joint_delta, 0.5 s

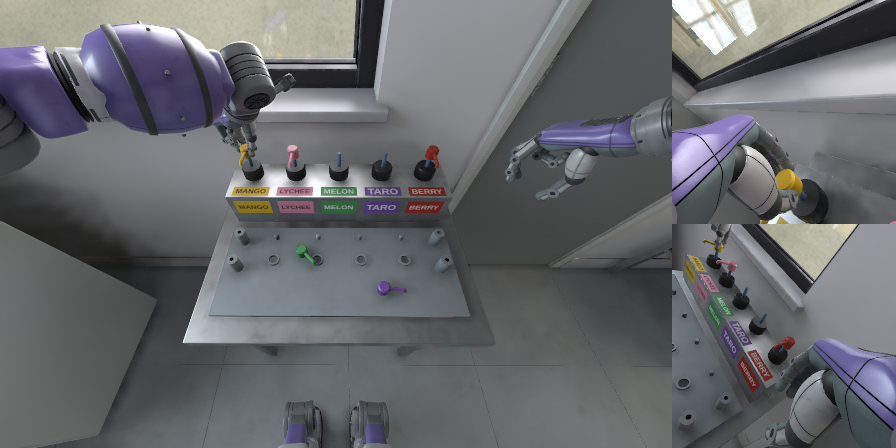R joints 129 89 -103 116 92 -54 -4, 448 -338 252, 1 -1 -100, 87 49 0, 38, tips 15 20 124, 24 73 126, 6 73 125, -10 41 66. L joints 117 33 -103 85 54 -89 109, 622 213 195, 5 3 -100, -61 -79 -5, 19, tips 15 -30 124, 23 -65 125, 6 -64 124, -10 -42 56. Torso joints 436. Base. Head 0 55. Camera 154 -1 548, 57 0 -82, 0 -100 0

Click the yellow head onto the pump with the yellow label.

R502501501501501498500501t500500500i500501500m499499500r500500499 L503500502501504491491485t503471489i498516495m500514495r500500501 B500500500 E500500
